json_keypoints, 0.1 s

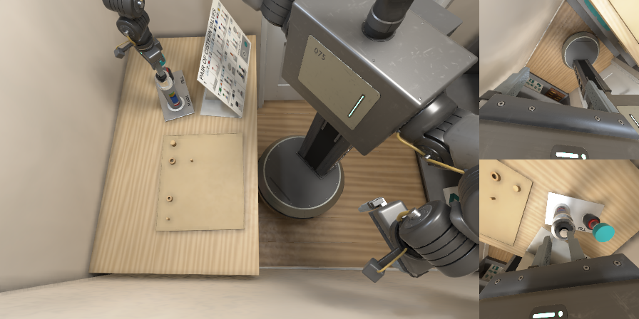R 410 -526 268, 1 0 -100, 8 -100 0, 31. L 304 316 471, -11 0 -99, -23 -97 3, 110. Base. Camera 530 178 1045, -17 -29 -94, -79 62 -5
{"right": {"points": [409.6, -526.1, 387.7, 408.5, -500.5, 267.8, 412.4, -551.1, 267.7]}, "left": {"points": [316.7, 316.4, 590.6, 288.6, 252.8, 473.1, 318.8, 379.2, 469.5]}, "base": [0.0, 0.0, 0.000]}

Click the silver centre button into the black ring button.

{"right": {"points": [423.3, -487.6, 410.9, 419.7, -442.5, 290.9, 426.6, -533.1, 291.0]}, "left": {"points": [317.1, 317.5, 590.2, 289.1, 253.7, 472.8, 319.3, 380.1, 469.0]}, "base": [0.0, 0.1, 0.000]}
